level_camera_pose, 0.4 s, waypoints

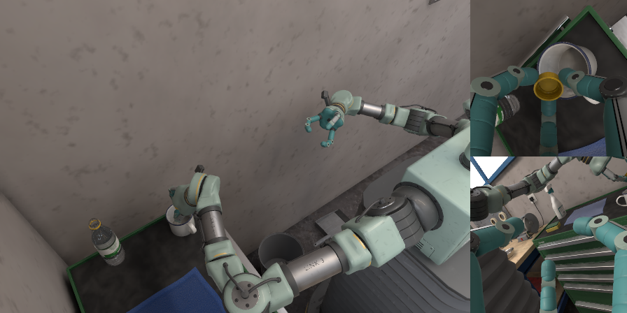R 249 841 844, -51 -17 -84, -51 85 13, 59, tips 0 -37 146, 33 19 146, -33 19 146. L -207 900 611, -43 82 38, 88 28 38, 26, tips 0 21 146, 18 -10 147, -19 -11 146. Camera 1041, -3 75 67, 100 4 0
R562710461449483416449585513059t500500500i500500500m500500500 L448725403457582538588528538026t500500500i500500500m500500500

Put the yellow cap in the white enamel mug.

R562710461449483416449585513060 L448727403459584536588527538011t500494498i492505496m507504497
